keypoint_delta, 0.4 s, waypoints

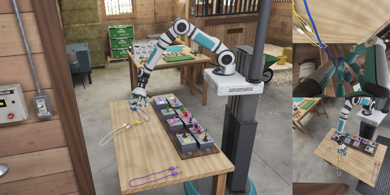R -112 705 1344, -28 80 -52, -31 -59 -75, 26, tips 0 28 99, 26 -9 108, 8 10 145, -17 14 148, -26 -8 109. Base. Camera 891, -2 42 91, 100 5 0

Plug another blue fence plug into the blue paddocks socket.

R504497504496492489504508509t500500501i500500500m491498497r509498497l500500500 B443453501
